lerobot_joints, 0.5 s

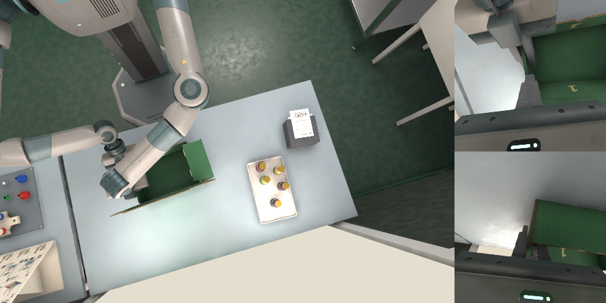R joints 79 30 -116 116 -157 75 -72, 635 -124 33, 67 -1 -74, 1 100 0, 13. L joints 80 -1 -89 64 -97 81 -117, 664 -117 95, 0 -11 -99, 2 99 -11, 0. Torso joints 737. Base. Camera 798 202 1132, -14 5 -99, 34 94 0
{"right_j1.pos": 79.3, "right_j2.pos": 30.2, "right_j3.pos": -115.6, "right_j4.pos": 116.0, "right_j5.pos": -157.4, "right_j6.pos": 75.4, "right_j7.pos": -72.0, "right_grip.pos": 10, "left_j1.pos": 79.8, "left_j2.pos": -0.6, "left_j3.pos": -88.7, "left_j4.pos": 63.9, "left_j5.pos": -96.9, "left_j6.pos": 80.9, "left_j7.pos": -116.6, "left_grip.pos": 0, "t1.pos": 736.8, "forward.pos": 0.0, "left.pos": 0.0, "turn_left.pos": 0.0}

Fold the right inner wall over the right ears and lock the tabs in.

{"right_j1.pos": 82.2, "right_j2.pos": 31.3, "right_j3.pos": -114.4, "right_j4.pos": 121.7, "right_j5.pos": -153.9, "right_j6.pos": 79.1, "right_j7.pos": -71.6, "right_grip.pos": 24, "left_j1.pos": 80.2, "left_j2.pos": 16.2, "left_j3.pos": -83.5, "left_j4.pos": 86.7, "left_j5.pos": -92.9, "left_j6.pos": 80.6, "left_j7.pos": -98.9, "left_grip.pos": 12, "t1.pos": 735.9, "forward.pos": 0.3, "left.pos": -0.2, "turn_left.pos": 0.0}
